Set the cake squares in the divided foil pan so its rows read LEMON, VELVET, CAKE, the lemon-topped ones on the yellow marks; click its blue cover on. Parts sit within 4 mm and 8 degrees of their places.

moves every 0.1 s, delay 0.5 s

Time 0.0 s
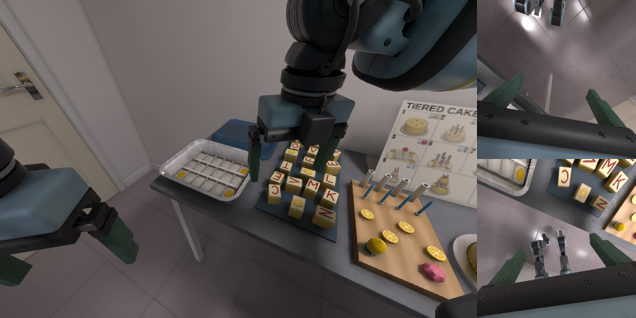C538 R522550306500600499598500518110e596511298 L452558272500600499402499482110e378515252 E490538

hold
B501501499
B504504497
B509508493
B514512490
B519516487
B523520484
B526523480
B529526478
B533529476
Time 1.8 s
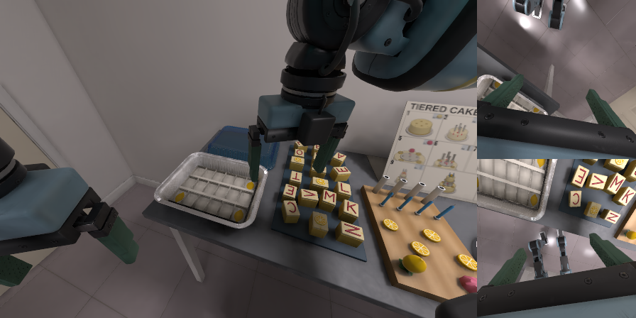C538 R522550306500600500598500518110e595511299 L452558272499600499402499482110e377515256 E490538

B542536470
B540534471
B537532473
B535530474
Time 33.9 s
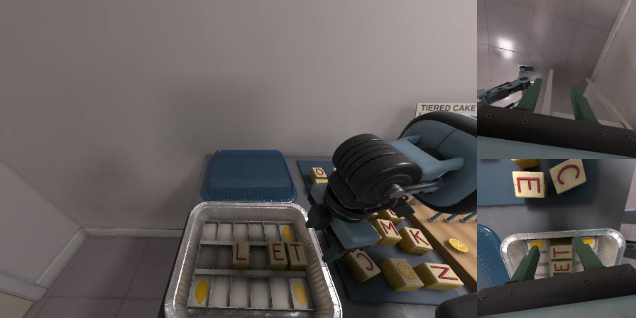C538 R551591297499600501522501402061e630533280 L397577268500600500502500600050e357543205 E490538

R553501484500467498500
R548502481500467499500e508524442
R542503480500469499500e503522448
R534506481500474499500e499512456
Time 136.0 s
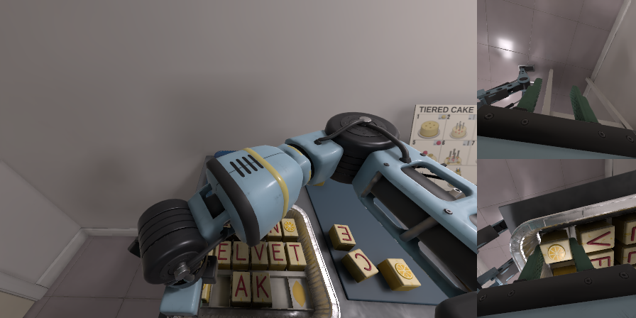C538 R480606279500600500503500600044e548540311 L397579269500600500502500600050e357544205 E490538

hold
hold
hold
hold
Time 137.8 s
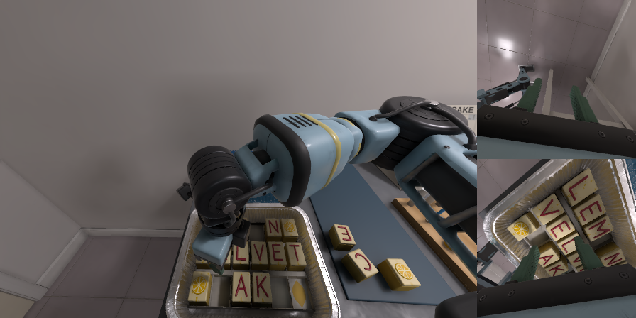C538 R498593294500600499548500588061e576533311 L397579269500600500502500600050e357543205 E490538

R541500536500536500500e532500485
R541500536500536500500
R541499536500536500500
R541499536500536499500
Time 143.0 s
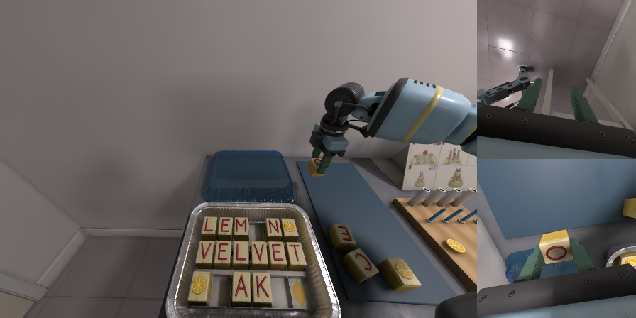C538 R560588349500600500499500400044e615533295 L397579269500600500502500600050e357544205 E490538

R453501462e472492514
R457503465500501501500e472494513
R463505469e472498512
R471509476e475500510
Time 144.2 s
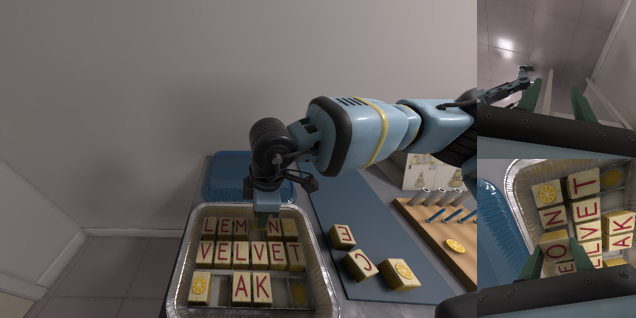C538 R513593310500600500497500400044e589529307 L397579269500600500502500600050e357544205 E490538

R500514501
R501518501
R501518500
R500516499
R499514500
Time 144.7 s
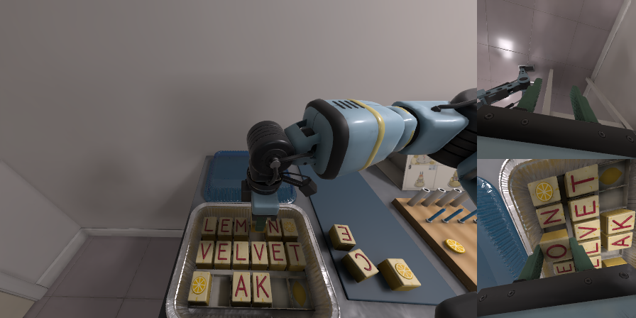C538 R513595310500600500497500400044e589530308 L397579269500600500502500600050e357544205 E490538

R500511501
R501509500
R500506500
R500504500500500500510
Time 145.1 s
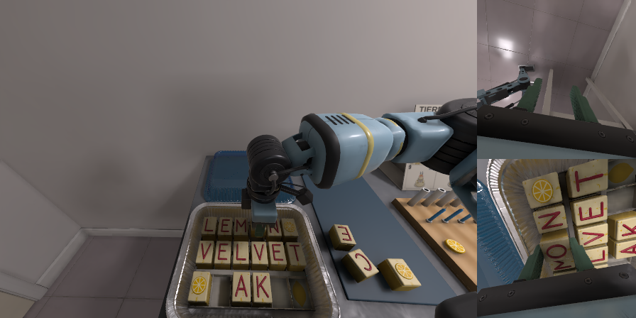C538 R513602310500600500497500400044e589534308 L397579269500600500502500600050e357544205 E490538

hold
hold
hold
hold
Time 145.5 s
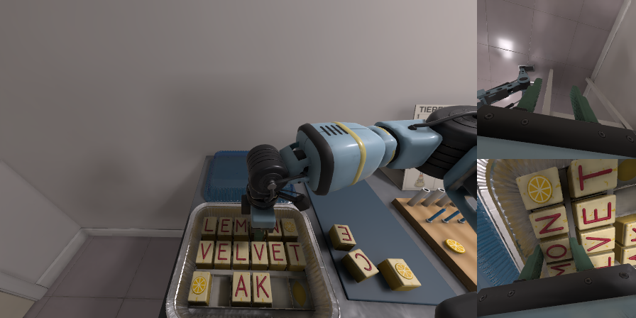C538 R513607310500600500497500400044e588536309 L397579269500600500502500600050e357544205 E490538

hold
R500492500e499492500
R500483500
R503474499
R510469498500500499506
R528473496500498499500
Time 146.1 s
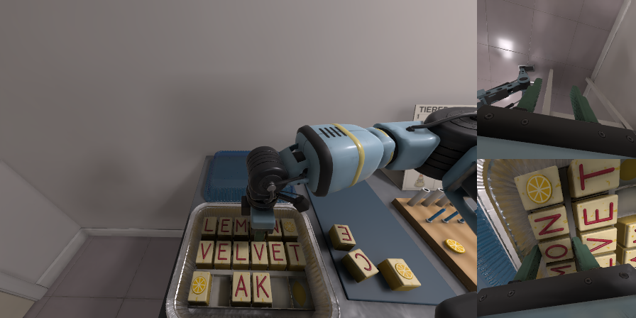C538 R513607310500600500497500400054e588536309 L397579269500600500502500600050e357544205 E490538

R546481494500496500500
R559491493500494500500e559499470
R563497492500492500500
R559500491500490500500
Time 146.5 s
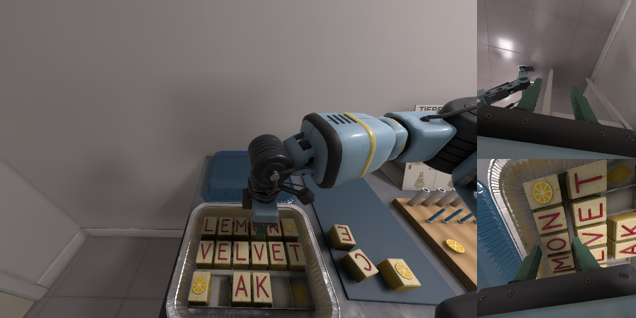C538 R515597310500600500497500400058e591531307 L397579269500600500502500600050e357544205 E490538

R553500492500489499500
R544500494500490499500
R535500496500492499500
R524501497500494499500
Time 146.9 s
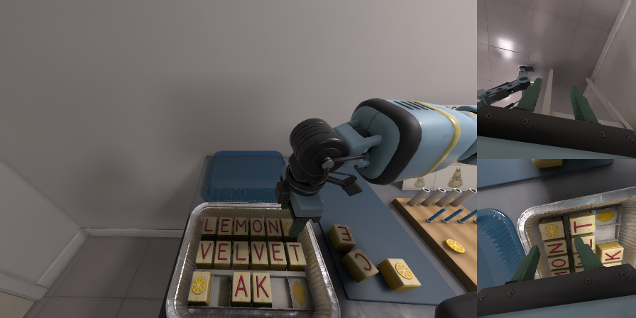C538 R538591307500600500506500400060e614530295 L397579269500600500502500600050e357544205 E490538

R515501498499496500500
R508500499
hold
hold
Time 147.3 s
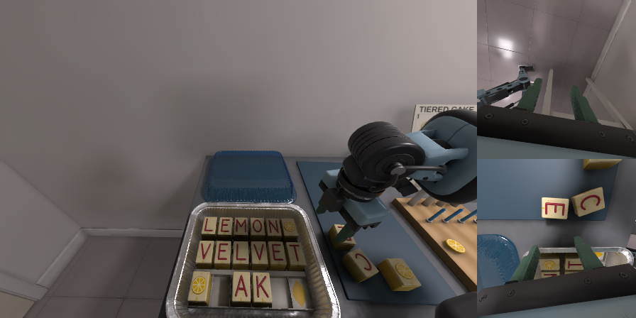C538 R558591304500600501521501402060e631536279 L397579269500600500502500600050e357544205 E490538

hold
B500500495
B499499482
B499498464
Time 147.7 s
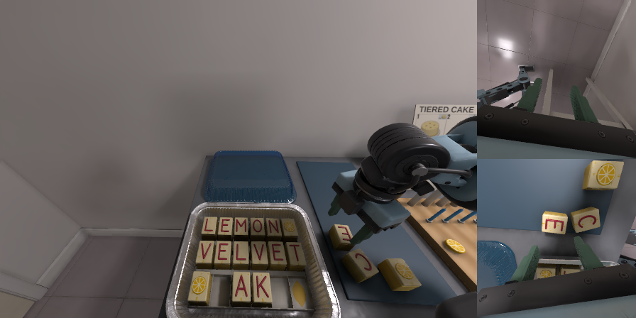C538 R562591303500600500524500403060e634537275 L397579269500600500502500600050e357544205 E490538

B498497449
B498497441
B498497442
B498497449
B498498463
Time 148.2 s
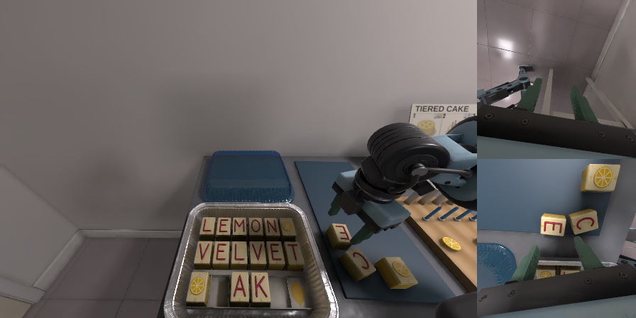C538 R562591303500600500524500403060e636537273 L397579269500600500502500600050e358544208 E490538

B499499481
hold
hold
hold
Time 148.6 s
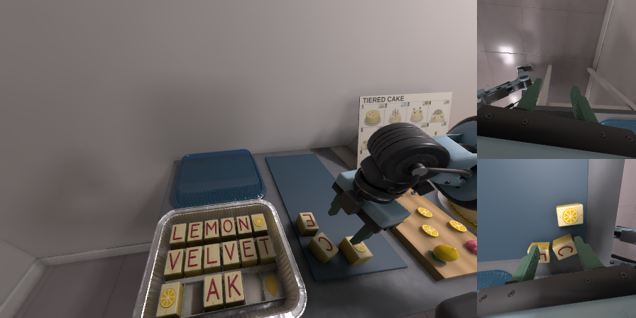C538 R562591303500600500524500403060e635537273 L397579269500600500502500600050e358544208 E490538

hold
R501508499
R502515499
R502520499
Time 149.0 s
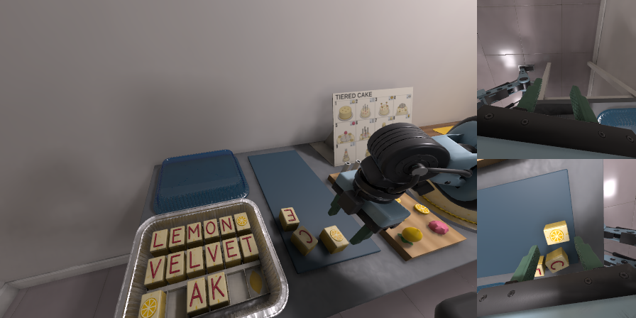C538 R562591303500600500524500403060e634537276 L397579269500600500502500600050e357544205 E490538

R502521500
R501520500
R500517500
R500513499
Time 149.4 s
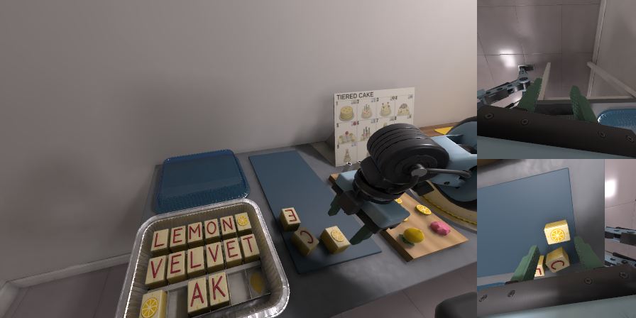C538 R562594303500600500524500403060e634538275 L397579269500600500502500600050e357544205 E490538

R500511500500500500497
R500508500
R500505500
R500502500500500500497
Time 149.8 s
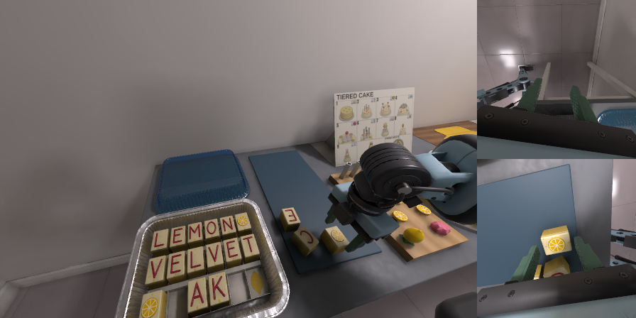C538 R563602303500600500524500403060e634542275 L397579269500600500502500600050e357544205 E490538

hold
R500500500500500500497
hold
R500500500500500500497
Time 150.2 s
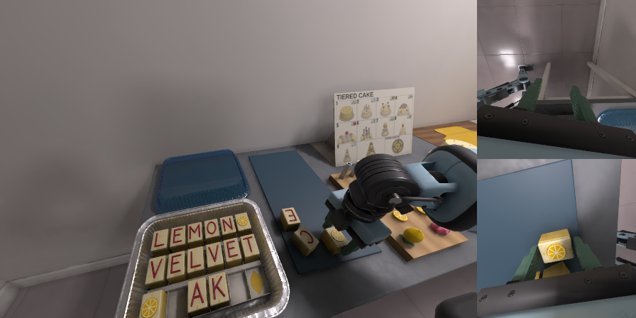C538 R563607303500600500524500403057e634543276 L397579269500600500502500600050e357544205 E490538

hold
hold
R500500500500500500497
hold
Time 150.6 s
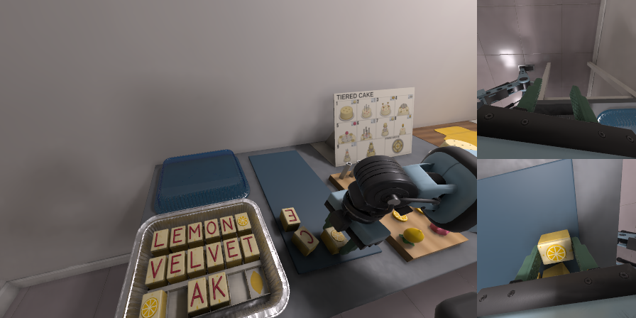C538 R563607303500600500524500403051e634543276 L397579269500600500502500600050e357544205 E490538

hold
hold
R500500500501500500497
R500499500501500500496
